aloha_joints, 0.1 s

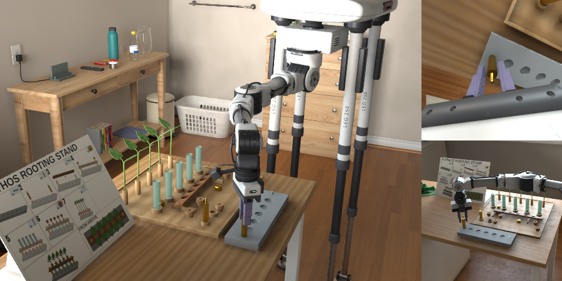R joints 12 87 -89 46 87 -88 -101, 919 130 85, 1 1 -100, -71 -71 -1, 25. Torso joints 655. Base. Camera 2021 689 775, -80 -49 -35, -53 85 2
[0.213, 1.522, -1.556, 0.802, 1.526, -1.538, -1.768, 0.23, 0.655, 0.000, 0.000, 0.000]

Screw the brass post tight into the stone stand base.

[0.215, 1.520, -1.551, 0.804, 1.521, -1.540, -1.853, 0.00, 0.655, 0.000, 0.000, 0.000]
